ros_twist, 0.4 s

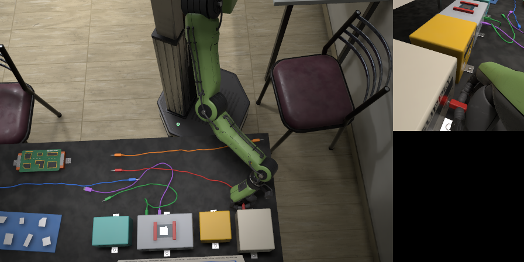R 419 -591 26, 35 -29 -89, -87 -45 -19, 0, tips 16 35 106, 18 56 108, 7 45 63, -10 44 56. Base. Camera 385 -893 1471, -16 34 -93, 92 40 -2

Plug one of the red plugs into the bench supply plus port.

twist: {linear: {x: -0.006, y: 0.005, z: -0.004}, angular: {x: 0.00, y: 0.01, z: -0.01}}
gripper: {position: 0.000}
thumb: {thumb_x: 0.000, thumb_y: 0.000, thumb_z: 0.000}
index: {index_x: 0.000, index_y: 0.000, index_z: 0.000}
middle: {middle_x: 0.000, middle_y: 0.000, middle_z: 0.000}
ring: {ring_x: 0.000, ring_y: 0.000, ring_z: 0.000}
cmd_vel: {linear: {x: 0.000, y: 0.000}, angular: {z: 0.000}}
